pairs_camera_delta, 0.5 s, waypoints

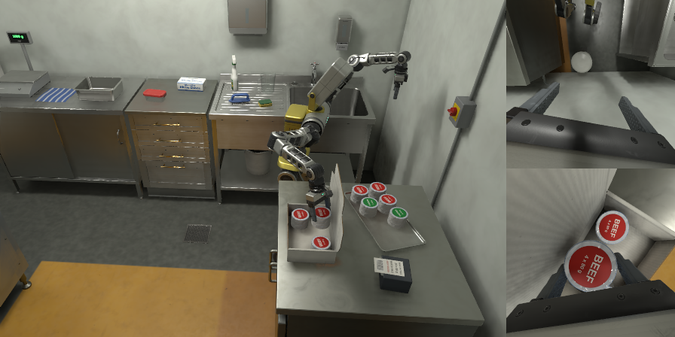R 303 202 1690, 20 90 38, -76 39 -53, 83. L 825 -440 2208, 0 81 59, 31 -56 77, 110. Base. Camera 1308, 0 -81 -59

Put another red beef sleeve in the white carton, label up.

R: position x=+0 y=+43 z=+29 rotation rx=-0.1 ry=+0.0 rz=+0.0 grip=-4 | L: position x=+0 y=+0 z=+0 | base forward=+0 left=+0 turn_left=+0.0
